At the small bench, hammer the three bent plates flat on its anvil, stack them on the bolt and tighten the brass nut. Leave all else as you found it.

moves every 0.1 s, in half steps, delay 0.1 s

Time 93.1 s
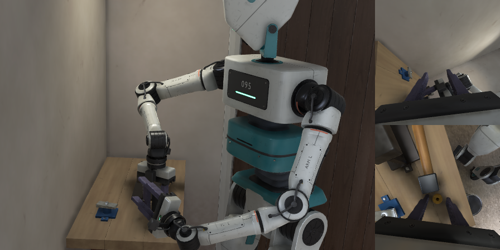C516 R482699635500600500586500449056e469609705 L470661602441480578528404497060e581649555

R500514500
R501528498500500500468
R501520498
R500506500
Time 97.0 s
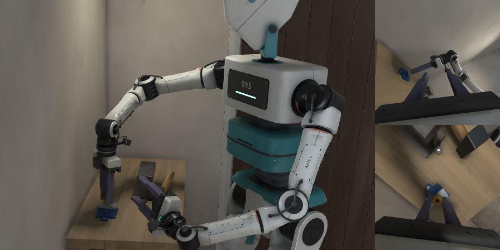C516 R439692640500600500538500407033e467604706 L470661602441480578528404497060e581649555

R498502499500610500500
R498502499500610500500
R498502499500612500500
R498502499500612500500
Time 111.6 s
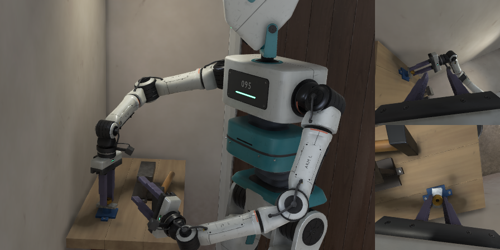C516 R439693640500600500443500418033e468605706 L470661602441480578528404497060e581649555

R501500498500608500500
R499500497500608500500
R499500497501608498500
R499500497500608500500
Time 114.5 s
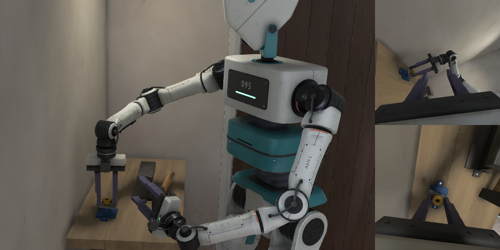C516 R439694639500600500597500526043e471614706 L470661602441480578528404497060e581649555

R501500503500392500500
R500500500499392502500
R501500498500392500500
R500498500500392500500
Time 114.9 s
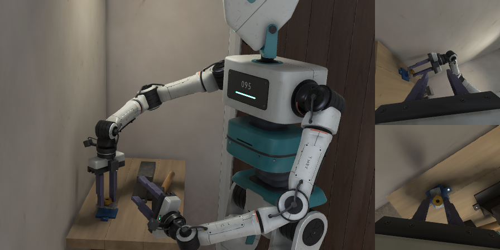C516 R439693639500600500547500588043e470612706 L470661602441480578528404497060e581650555

R500500500500392500500
R500500500500392500500
R500500500500392500500
R500500500500392500500
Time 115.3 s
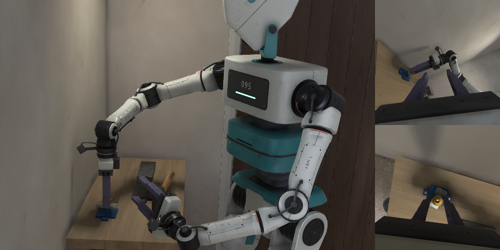C516 R439693639500600500477500597043e469611706 L470661602441480578528404497060e581650555

R500500500500392500500
R500500500500392500500
R500500500500392500500
R500500500498392499500
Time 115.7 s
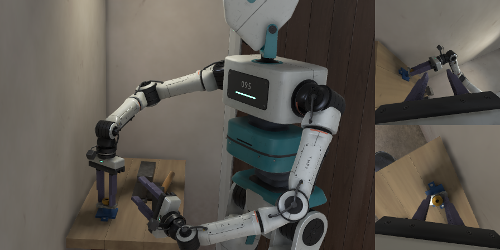C516 R439694639500600500413500549043e469609706 L470661602441480578528404497060e581650555

R500500500498392499500
R499500502500392500500e496488499
R500500500500392500500
R500500500500392500500
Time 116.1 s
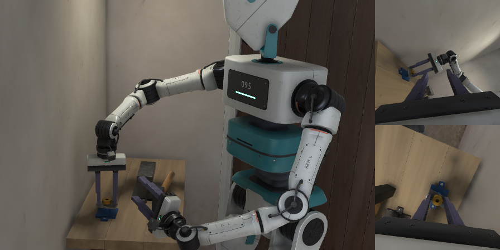C516 R439694639500600500408500460043e468606706 L470661602441480578528404497060e581649555

R500500500500392500500
R500500500500392500500
R500500500500392500500
R500500500500392500500
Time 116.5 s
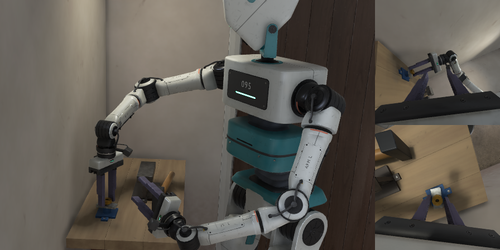C516 R439693639500600500467500406043e468605706 L470661602441480578528404497060e581649555

R500500500500392500500
R500500500500392500500
R500500500500392500500
R500500500500392500500
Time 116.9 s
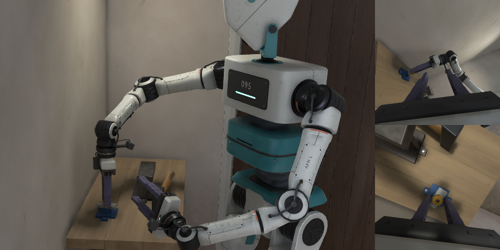C516 R439694639500600500546500411043e467604706 L470661602441480578528404497060e581649555

R500500500500400500500
R500500500500438500500e497490497
R500500500500478500500
hold
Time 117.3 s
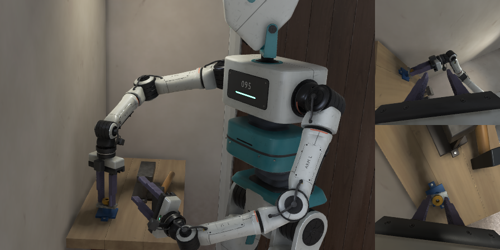C516 R439693639500600500582500443043e467602705 L470661602441480578528404497060e581649555

R500500500500500500481
hold
hold
hold
hold
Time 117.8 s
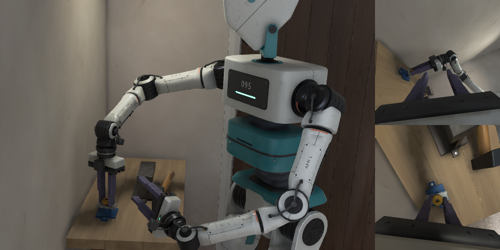C516 R439693639501600500583499444033e467602705 L470661602441480578528404497060e581649555

hold
R500500500501508503500
R500500500502546501500
R500500500502586501500
R500500500502604501500
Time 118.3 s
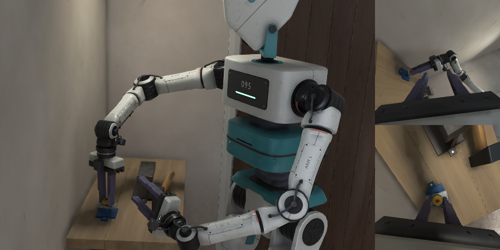C516 R439693639501600500567499425033e467603705 L470661602441480578528404497060e581649555

R500500500502608501500
R500500500502608501500
R500500500502608501500
R500500500502608501500
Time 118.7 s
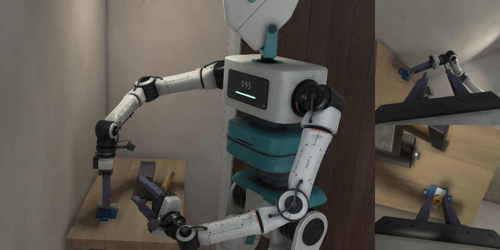C516 R439694640500600499491499400033e468605706 L470661602441480578528404497060e581649555

R501500498502608501500
R501500498501608498500
R501500498501608498500
R501500498501608498500
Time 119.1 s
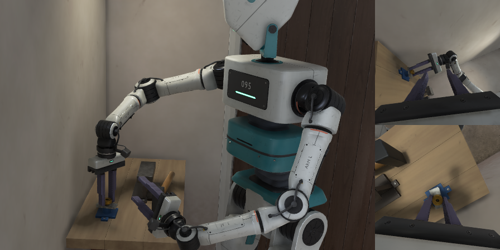C516 R439694640500600500428500431033e468606706 L470661602441480578528404497060e581649555

R499500497501608498500
R499500497501608498500e499502496
R499500497500608500500
R499500497498608499500
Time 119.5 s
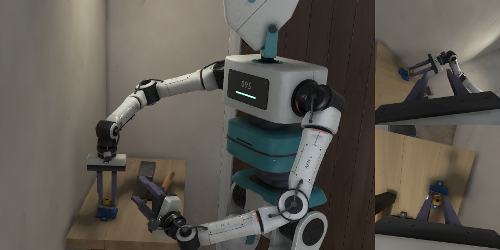C516 R439694640500600500400500506033e468607706 L470661602441480578528404497060e581650555

R499500497498610499500
R497500497498610499500
R497500497498608499500
R497500497498608499500
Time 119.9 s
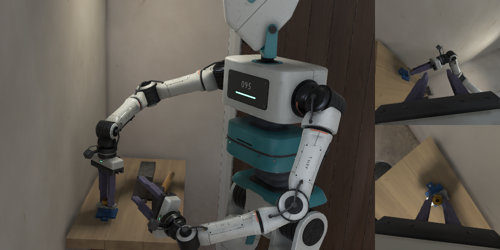C516 R439694640500600500437500578033e469609706 L470661602441480578528404497060e581650555

R496500499498608499500
R496500499500608500500
R496500499500608500500
R496500499499608502500
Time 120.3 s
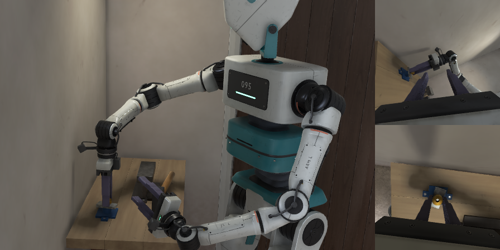C516 R439694640500600500524500597033e470612706 L470661602441480578528404497060e581650555

R496500499499608502500e502504501
R496500499499608502500
R497500501499610502500
R497500501500610500500
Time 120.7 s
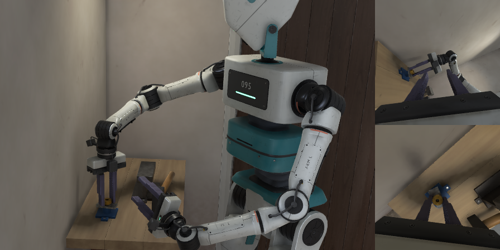C516 R439694639500600500582500558033e470613706 L470661602441480578528404497060e581650555

R497500501500600500510
R497500501500562500500
hold
hold
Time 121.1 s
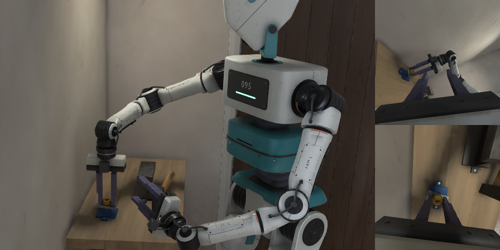C516 R439694639500600500600500493042e471615706 L470661602441480578528404497060e581650555

R502502501500500500500
hold
hold
hold
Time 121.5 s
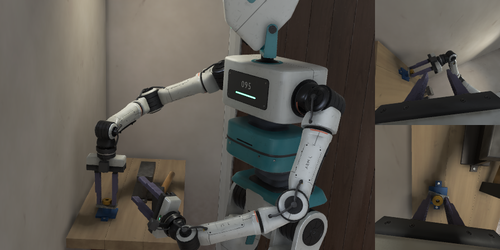C516 R439694640500600500600500492043e471615707 L470661602441480578528404497060e581650555

R500500500500454500500
R500500500500406500500
R500500500500392500500
R501498498500392500500
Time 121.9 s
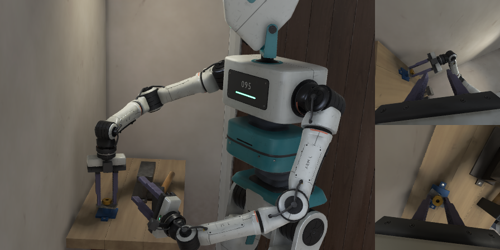C516 R439694640500600500589500545043e471614706 L470661602441480578528404497060e581650555

R498498499499390502500
R500500500500390500500
R500500500500390500500
R501500498500390500500
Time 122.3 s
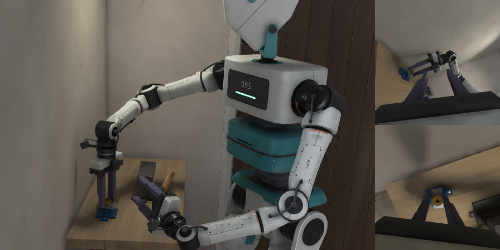C516 R439694639500600500526500596043e470612706 L470661602441480578528404497060e581650555

R500500500500390500500
R500500500500390500500e494484498
R500500500500392500500
R500500500500392500500
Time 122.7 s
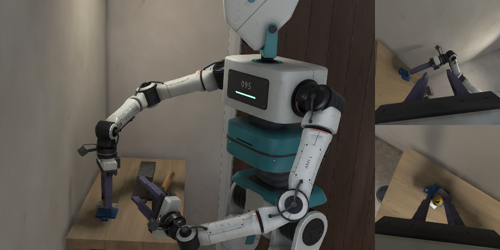C516 R439694639500600500446500584043e469609706 L470661602441480578528404497060e581649555

R500500500498390499500
R500500500500390500500
R499500502500390500500
R500500500500398500500
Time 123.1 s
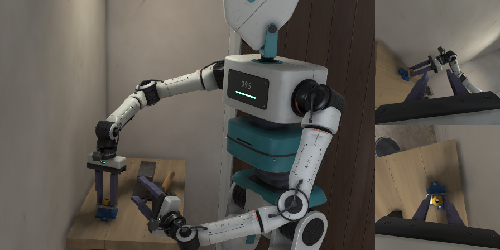C516 R439694639500600500401500516043e468608706 L470661602441480578528404497060e581649555

R500500500500438500500
R500500500500478500500
hold
R500500500500500500460
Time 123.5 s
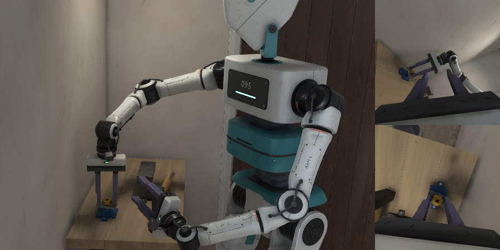C516 R439694639500600500401500488043e468607706 L470661602441480578528404497060e581649555

R500500500500500500460
R500500500500500500460
R500500500500502500461
R498500499500502500500
R498500499500500500500
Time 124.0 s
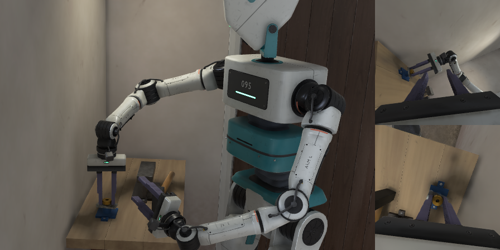C516 R439694639500600500401500489032e468607706 L470661602441480578528404497060e581649555

R498500499500506500500
R498500499500544500500
R498500499500584500500
R498500499500600500500
